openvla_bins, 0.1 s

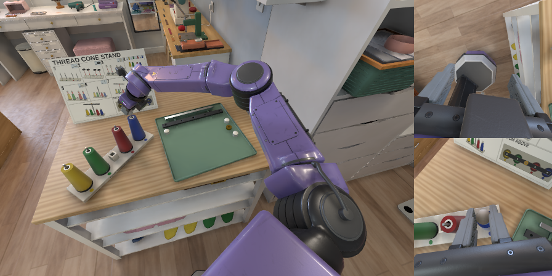R -310 -115 727, -53 30 79, 50 -64 58, 24. L -459 267 315, 0 67 74, 23 -72 65, 94. Base. Camera 640, 0 -67 -74

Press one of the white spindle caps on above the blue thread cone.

128 129 130 128 128 128 1 128 128 128 128 128 128 255 128 128 128
